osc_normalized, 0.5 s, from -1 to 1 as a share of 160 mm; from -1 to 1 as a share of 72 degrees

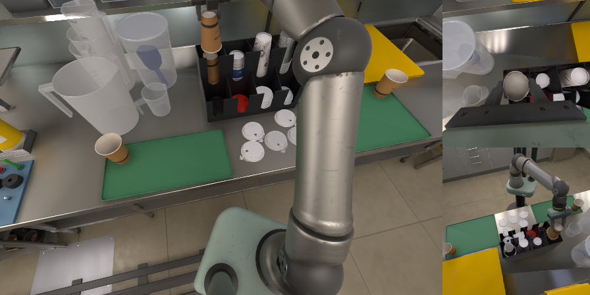R 608 442 363, 41 26 -87, 52 -85 0, 53. Base. Head 20 60. Camera -5 173 672, 46 17 -87, 35 -94 0

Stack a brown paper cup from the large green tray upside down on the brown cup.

[0.043, 0.027, -0.011, 0.000, -0.005, 0.011, 0.06, 0.000, 0.000, 0.000, 0.000, 0.000]
